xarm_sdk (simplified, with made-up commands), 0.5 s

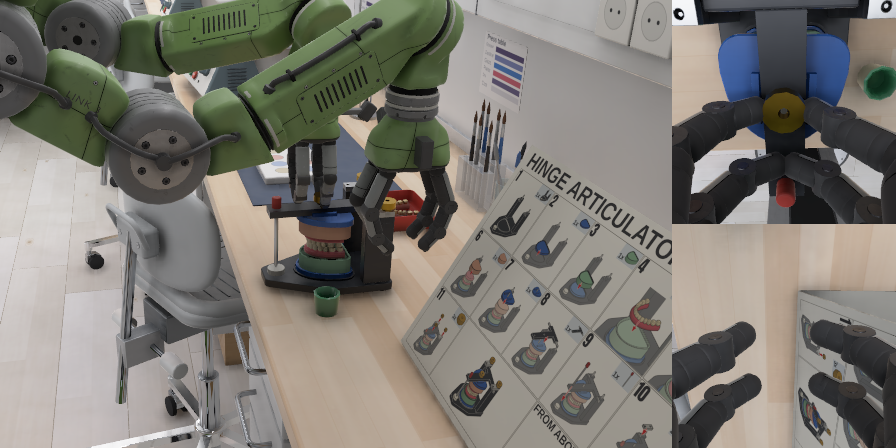R 474 -155 1014, 0 0 -100, 100 2 0, 32, tips 19 -24 146, 18 24 147, -18 23 146, -18 -23 147. L 419 60 986, 0 0 -100, -8 -100 0, 18, tips 19 17 146, 18 -18 146, -18 -5 142, -18 7 142. Base. Camera 150 -924 1396, 27 87 -41, 96 -28 4
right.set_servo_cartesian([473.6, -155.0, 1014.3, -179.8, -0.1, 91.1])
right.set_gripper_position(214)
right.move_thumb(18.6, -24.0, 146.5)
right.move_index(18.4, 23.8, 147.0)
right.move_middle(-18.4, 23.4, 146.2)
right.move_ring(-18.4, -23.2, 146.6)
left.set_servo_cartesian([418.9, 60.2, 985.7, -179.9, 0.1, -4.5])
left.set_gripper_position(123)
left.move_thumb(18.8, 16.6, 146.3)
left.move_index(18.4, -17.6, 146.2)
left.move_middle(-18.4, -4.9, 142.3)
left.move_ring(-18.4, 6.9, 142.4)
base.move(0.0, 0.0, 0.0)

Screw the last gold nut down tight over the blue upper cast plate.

right.set_servo_cartesian([474.1, -154.7, 1014.1, -179.8, -0.1, 91.1])
right.set_gripper_position(217)
right.move_thumb(17.8, -23.9, 146.2)
right.move_index(18.4, 24.6, 147.0)
right.move_middle(-18.4, 23.6, 146.2)
right.move_ring(-18.4, -23.0, 145.9)
left.set_servo_cartesian([421.7, 69.7, 985.1, -180.0, 0.1, -35.5])
left.set_gripper_position(25)
left.move_thumb(18.7, 2.0, 140.4)
left.move_index(18.4, 3.6, 137.4)
left.move_middle(-18.4, 2.6, 139.0)
left.move_ring(-18.4, -1.4, 138.4)
base.move(0.1, 0.0, 0.0)
